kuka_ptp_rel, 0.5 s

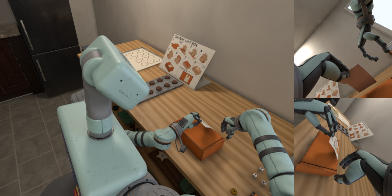R joints 77 49 -59 93 107 -70 13, 539 -65 150, 0 1 -100, 46 89 1, 28, tips 13 18 104, 18 59 105, 4 59 105. L joints 22 11 -46 122 -42 -77 87, 480 42 167, 89 0 -45, -45 -11 -89, 0, tips 13 -32 104, 18 -40 105, 4 -42 105. Torso joints 261. Base. Camera -31 -353 757, 41 68 -61, 86 -51 0

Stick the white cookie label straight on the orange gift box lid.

R: PTP_REL {A1 0.91, A2 -3.60, A3 -0.23, A4 -5.59, A5 0.11, A6 -0.10, A7 -2.42}
R: GRIP(20.4)
R: SET_thumb({thumb_x -0.5, thumb_y 0.8, thumb_z 0.2})
R: SET_index({index_x 0.0, index_y -0.6, index_z -0.3})
R: SET_middle({middle_x 0.0, middle_y -0.4, middle_z -0.3})
L: PTP_REL {A1 -0.55, A2 -0.26, A3 0.07, A4 -0.30, A5 -0.57, A6 0.31, A7 1.20}
L: GRIP(0.6)
